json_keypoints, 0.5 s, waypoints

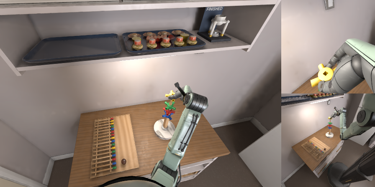R 618 -322 416, 58 36 -74, 52 -85 0, 22, tips 21 27 149, 20 82 150, 8 54 76, -14 51 67. Base. Head -11 43. Camera 112 -16 948, 72 -14 -68, -19 -98 0
{"arm": {"points": [548.6, -365.2, 504.2, 606.9, -304.7, 415.9, 628.8, -340.2, 415.9], "thumb": [20.7, 27.0, 148.8], "index": [20.0, 81.7, 149.8], "middle": [8.4, 54.0, 76.1], "ring": [-13.5, 51.3, 67.5]}, "base": [0.0, 0.0, 0.000], "head": [-0.191, 0.752]}

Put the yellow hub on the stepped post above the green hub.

{"arm": {"points": [547.9, -365.4, 498.7, 610.2, -311.5, 410.5, 623.9, -333.9, 410.5], "thumb": [21.6, 38.2, 146.7], "index": [21.9, 71.2, 148.2], "middle": [8.4, 54.0, 76.0], "ring": [-13.5, 50.5, 68.0]}, "base": [0.1, 0.0, 0.000]}
